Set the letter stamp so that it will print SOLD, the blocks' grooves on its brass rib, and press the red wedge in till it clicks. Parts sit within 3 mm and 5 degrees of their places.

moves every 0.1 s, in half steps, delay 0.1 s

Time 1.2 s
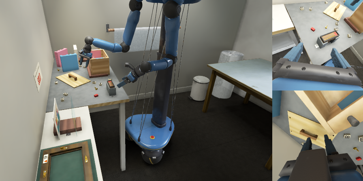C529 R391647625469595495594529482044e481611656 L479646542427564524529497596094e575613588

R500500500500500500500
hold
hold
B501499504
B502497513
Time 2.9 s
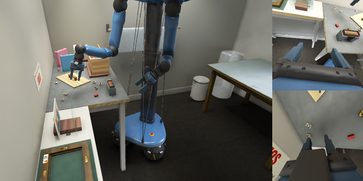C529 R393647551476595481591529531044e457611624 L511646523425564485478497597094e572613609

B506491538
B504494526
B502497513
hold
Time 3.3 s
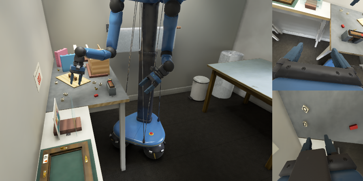C529 R398647536478595478587529540044e454611614 L518646521427564477467497594094e570613614

hold
hold
hold
hold
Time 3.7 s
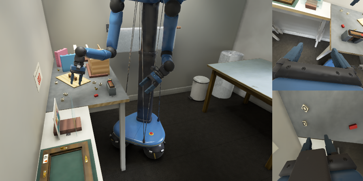C529 R398647537478595478587529540044e454611614 L519645521427564477468497595094e570613614

R495502498501492502500
R489502496504484504500
R487504496507476505500
R482506496507470505500
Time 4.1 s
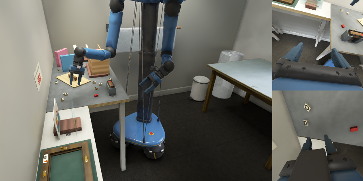C529 R396647536478595479581530551044e453610613 L518646521427564477468497595094e570613614

R479506495508466507500
R477506494509464509500
R477506494509464509500
R479508493510464506500
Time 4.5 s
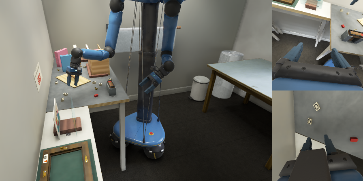C529 R391649535478595479562530572044e450609611 L518646521427564477468497595094e570613614

R479508493510464506500
R477506494510466506500
R478508496510466506500
R477508494510464506500
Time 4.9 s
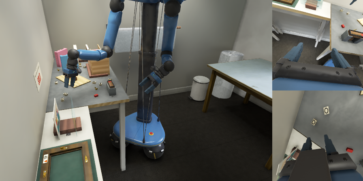C529 R386651533479596481538526589044e446607607 L518646521427564477467497595094e570613614

R478508496512464505500
R478508496513466507500
R478510496513466507500
R477510494513464504500
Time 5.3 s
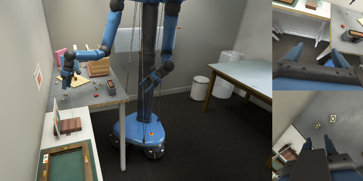C529 R381653532480597484511518598044e442605604 L518646521427564477467497595094e570613614

R479514495513464504500
R478516496513466504500
R478520496513466504500
R477528494513466503500
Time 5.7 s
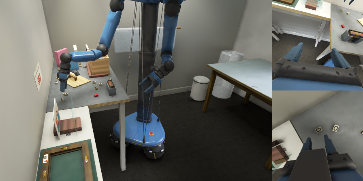C529 R376657531480597489484508598044e438602599 L518646521427564477467497595094e570613614

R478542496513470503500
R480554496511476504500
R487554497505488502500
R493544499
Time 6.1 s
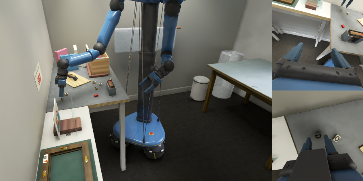C529 R372667530480598493467500594044e435598595 L518646521427564477467497595094e570613614

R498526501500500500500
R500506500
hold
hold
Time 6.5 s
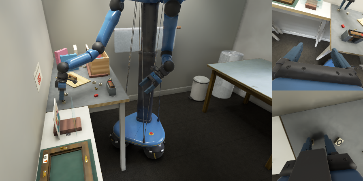C529 R371671530481598493466500594044e433597594 L518646521427564477468497595094e570613614

hold
R511488486
R521476470500502500500
R528480457
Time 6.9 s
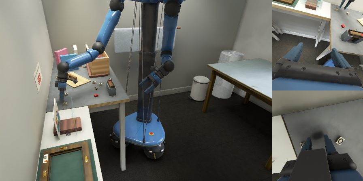C529 R374669526480598493467500594044e434596592 L518645521427564477467497595094e570613614

R531494455
R525514465
R514530479500502500500
R505532488
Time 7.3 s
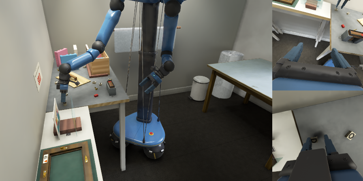C529 R379672519480598494468500595044e434592586 L519646521427564477467497595094e570613614

R498528496
R498516501
R496516506500500500460
R498514505502500499460
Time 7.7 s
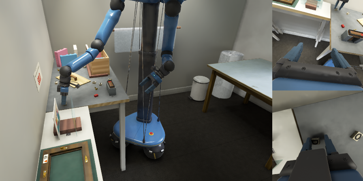C529 R379674517480598492468501595045e433590584 L519645521427564477467497595094e570613614

R498514505503500501460
R496514506503500501460
R498516510
hold
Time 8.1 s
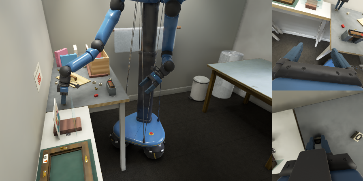C529 R379673517480598492467502595024e433591584 L519646521427564477467497595094e570613614

hold
hold
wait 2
R502498508504502500500 L513496496499496494460
R511478508504504498500 L534492492497492486460
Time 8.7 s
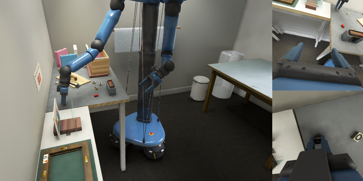C529 R379673518480598493468501595022e433591585 L520645521428565476466498594094e570613614

R538468501499510498500 L552488487496490479460
R571462494497518499500 L569484486496486475500
R592468492496522497500 L582482486495482471460
R600474490496524497500 L587480486494482470468
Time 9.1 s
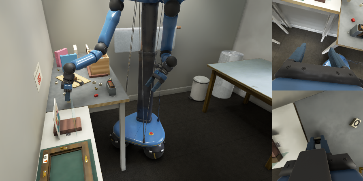C529 R390667517481598493478502597022e439597589 L532642518442575468459507591069e569612615

R601480492496524497500 L586480484496482469500
R599484493496524496500 L586478484496482469500
R597486494496524496500 L586476484496482469500
R600486495497524495500 L589476485496482469500
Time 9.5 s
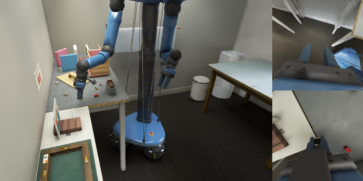C529 R415662515482598494499506600022e453603594 L554637514469585457449523583044e567612615

R601486496497524495500 L591474486496482469500
R601486496498524496500 L591474486496480469500
R601488496498524496500 L585474487496482470500
R600486495498524496500 L575476489496486475500
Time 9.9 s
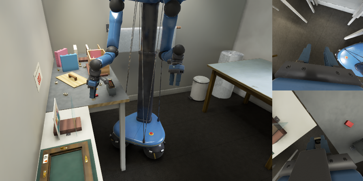C529 R438659514483598495518508598022e461605596 L574631511495588452445538574044e566613611

R601486496501524497500 L558482491496488479500
R600488499501524497500 L539488494499490485500
R600486499501524497500 L521492496
R600484499501524497500
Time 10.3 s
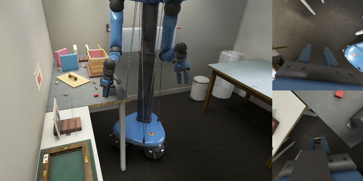C529 R461656513484599498536507593022e468605594 L583628510508587451444544570044e566614608

R601484501501524497500 L500500500499500498500
R599486502503524496500 L500500500
R590488502504522498500
R580488503502520499500
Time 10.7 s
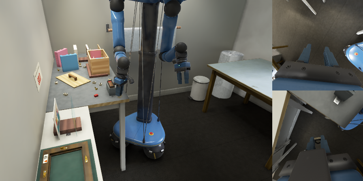C529 R480653513486599502550505586022e474603591 L583628510508587451444545570044e566613609

R564490502502516499500
R546492502502510499500
R523496502501506497500
hold
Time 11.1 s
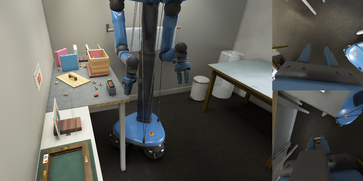C529 R493651514486599505559504581022e480600588 L583628509508587451444545570044e566613609

R500500500500500500500
hold
B500500499
B497495493
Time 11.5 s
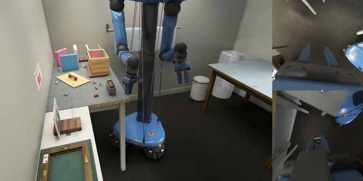C529 R493651514486599505560504580022e480600588 L583628509508587451445545570044e566613609

B492486480
B486476467
B481468456
R489496510 B477463448
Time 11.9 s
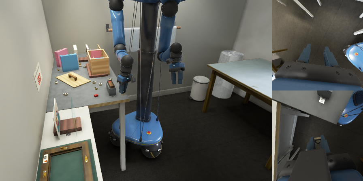C529 R480651522486599507565504576022e474600595 L570629511504587451450544574044e561613611

B475460443
B476460443
R504498500 B477463446
B480469453
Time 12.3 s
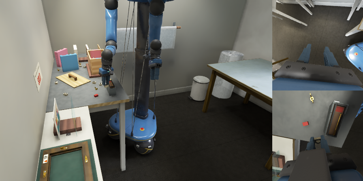C529 R444651554489599508579504561022e452600628 L529628526495587450465545582044e540613625

B485476463
B490483475
B496492488
hold
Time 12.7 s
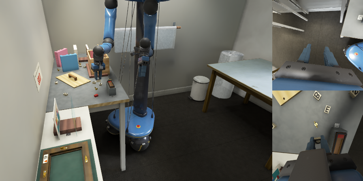C529 R432650569489599509584504555022e446600641 L515628533491586451472545585044e534613631

hold
hold
hold
hold
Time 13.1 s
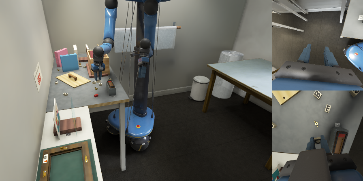C529 R433651566489599510584504555022e446600641 L516629531491587451472545585044e534613631

hold
hold
hold
hold
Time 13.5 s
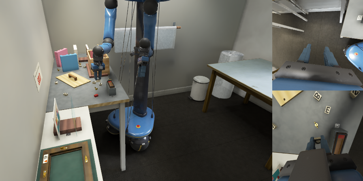C529 R432651568489599509584504555022e446600641 L515628533491587451472545585044e534613631

R522496491502506499500
R545492487504512500500
R567486482504518500500
R585484478506522499500
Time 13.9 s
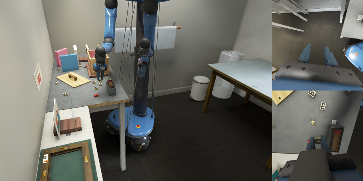C529 R439650565490599512587503549022e447598639 L515628532491587451472545585044e534613631

R589486478508522498500
R581492479508522498500
R555506486504516500500
R528520493502508499500
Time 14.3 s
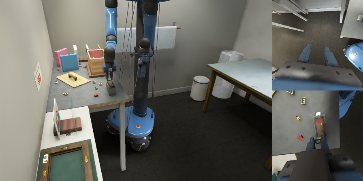C529 R458648560493598519594500534022e454591630 L516628532491587451472545585044e534613631

R508516498
hold
hold
hold
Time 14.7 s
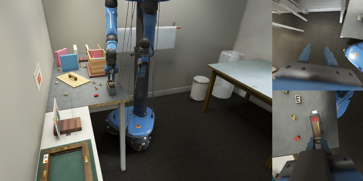C529 R459650560494598520595500532022e456590628 L515628532491587451472545585044e534613631

R503506501501496502500
R503512501501494502500
R501514502500496500500
R500512500
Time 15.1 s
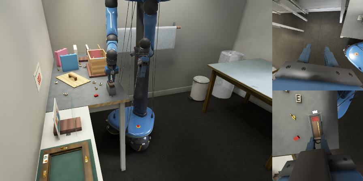C529 R460652560492598520594500535022e456590628 L516628532491587451472545585044e534613631

R500512500
R500508500
R502504499
R502504499
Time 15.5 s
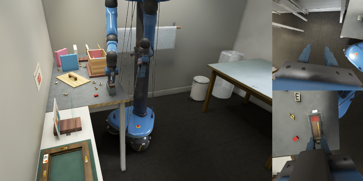C529 R460654560493598520594500535022e456589628 L515628532491587451472545585044e534613631

R502504499
R502504499
R502504499
R500504500
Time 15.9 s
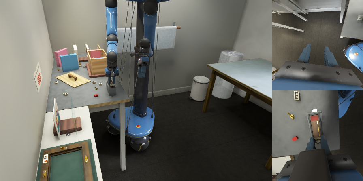C529 R460655560493598520594500535022e456589627 L516628532491587451472545585044e534613631

hold
hold
R500500500
hold
hold
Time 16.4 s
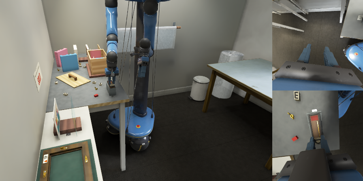C529 R460655560493598520594500535022e456589627 L516628532491587451472545585044e534613631

R500500500
R500500500500500500522
hold
hold
hold
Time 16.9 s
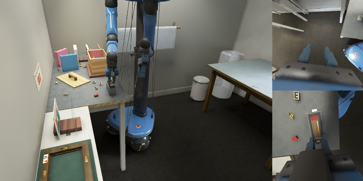C529 R460655559493598520594500535038e456589627 L516628532491587451472545585044e534613631

hold
hold
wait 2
R496482502500498500500
R487466504500496500500
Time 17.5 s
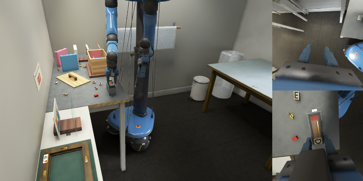C529 R460654560493598520593500536044e456589627 L516628532491587451472545585044e534613631

R458470510496484502500
R428480516495474503500
R409488523495468503500
R403496526493466504500
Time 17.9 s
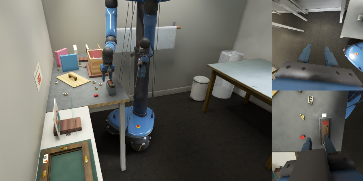C529 R446649563488598515586503551044e451595634 L516628532491587451472545585044e534613631

R403502524493466504500
R401504525496464504500
R402506527496464506500
R403506529496466506500
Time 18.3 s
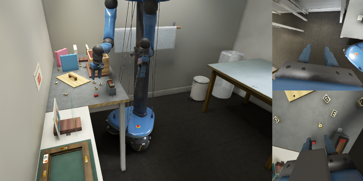C529 R426649568483598507571507570044e446600642 L515628532491587451472545585044e534613631

R403506529498466505500
R401506530498464505500
R402506531499464507500
R403506530501466506500
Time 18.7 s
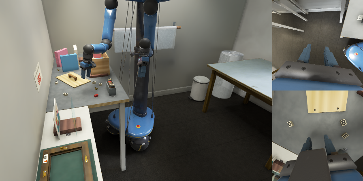C529 R402651575478597499546511588044e438605652 L515628532491587451472545585044e534613631

R403506530503466505500
R403508530504466507500
R404508532504466509500
R404506532504466509500
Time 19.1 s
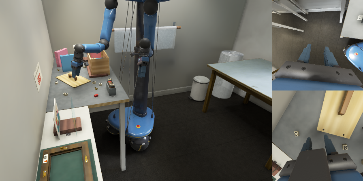C529 R382652581475597495524511596044e434606655 L516628532491587451472545585044e534613631

R403508535504466507500
R403510535506466508500
R405512534506466508500
R404514532506468508500
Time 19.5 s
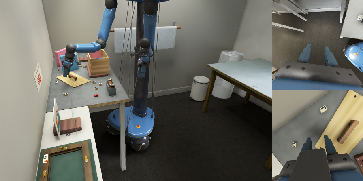C529 R361655589471595492498508600044e427605657 L516628532491587451472545585044e534613631

R406520531508468507500
R412530530508470507500
R427542523505476506500
R446550513504482504500
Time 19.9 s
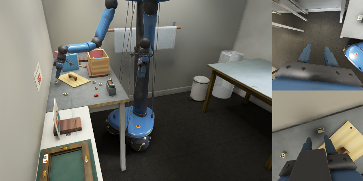C529 R339662597468594490473501596044e415601657 L515628532491587451472545585044e534613631

R471548505
R488540499
R499522498
R502506499
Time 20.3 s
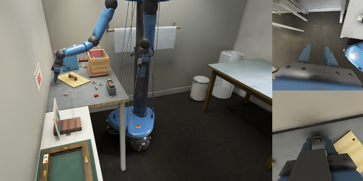C529 R334671597468594490469500595044e412598656 L515628532491587451472545585044e534613631

hold
hold
R499508498500498500500
R499518498500496500500
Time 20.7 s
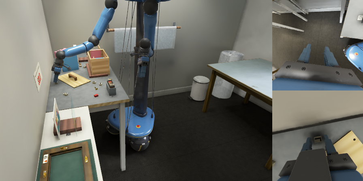C529 R334671597467594489469500595044e412598656 L516628532491587451472545585044e534613631

R497518499
R497514499
R497506499
hold
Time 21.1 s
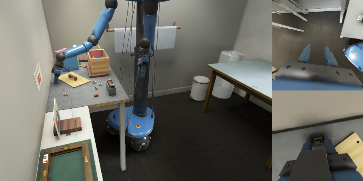C529 R334675597468594489467500594044e410597654 L515628532491587451472545585044e534613631

hold
R500500500500500500460
R500500500500500500460
R500500500500500500460
R502500499500500500464
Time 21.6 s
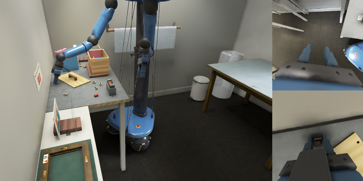C529 R334675597468594489467500594029e410597654 L516628532491587451472545585044e534613631

hold
hold
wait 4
R504478500
R513460496499504498500
